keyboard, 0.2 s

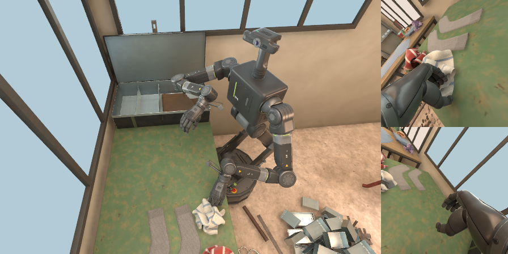R -1 874 710, -24 94 -25, -64 -35 -69, 44, tips 15 17 124, 21 76 125, 4 77 125, -12 77 121, -28 79 110. L 128 1118 419, -2 100 -2, 46 3 89, 38, tips 15 -17 125, 21 -71 125, 4 -70 125, -12 -70 122, -27 -72 109. Base. Camera 1933, 0 77 64, 100 0 0

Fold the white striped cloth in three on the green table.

L> a1 s3 x18 thumb -1 3 0 index 0 2 0 middle 0 2 0 ring 0 3 0 little 0 3 0
